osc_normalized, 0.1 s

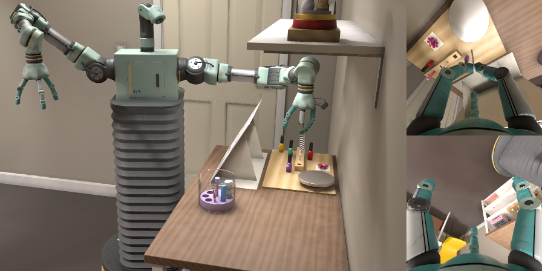R 354 -381 328, 0 0 -100, 0 100 0, 142, tips 0 -82 147, 71 41 147, -71 41 147. L 360 639 222, 0 -1 -100, 95 -32 0, 50, tips 0 8 147, 7 -5 146, -71 -41 146. Base. Camera 1986 242 730, -95 1 -31, 0 100 1

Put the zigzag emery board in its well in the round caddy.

[0.000, 0.000, 0.000, 0.000, 0.000, 0.000, -1.00, 0.000, 0.000, 0.000, 0.000, 0.000, 0.000, 0.000, 0.000, 0.000, 0.051, -0.022, 0.000, 0.004, -0.001, -0.204, 0.50, 0.000, 0.000, 0.000, 0.000, 0.000, 0.000, 0.000, 0.000, 0.000, 0.000, 0.000, 0.000]
